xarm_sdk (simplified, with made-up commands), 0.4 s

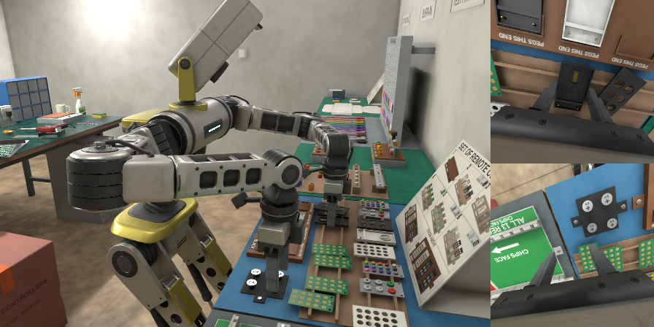R 369 -304 883, 0 0 -100, 1 100 0, 62. L 425 92 828, 0 0 -100, -4 100 0, 55. Base. Camera 518 -908 1300, -32 90 -30, 94 33 -1
right.set_servo_cartesian([368.8, -304.0, 883.1, -180.0, -0.2, 179.5])
right.set_gripper_position(481)
left.set_servo_cartesian([425.2, 91.9, 827.9, 179.8, -0.1, -177.8])
left.set_gripper_position(426)
base.move(0.0, 0.0, 0.0)

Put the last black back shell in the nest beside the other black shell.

left.set_servo_cartesian([424.1, 89.5, 844.6, 180.0, 0.1, -177.8])
left.set_gripper_position(410)
base.move(0.1, 0.0, 0.0)
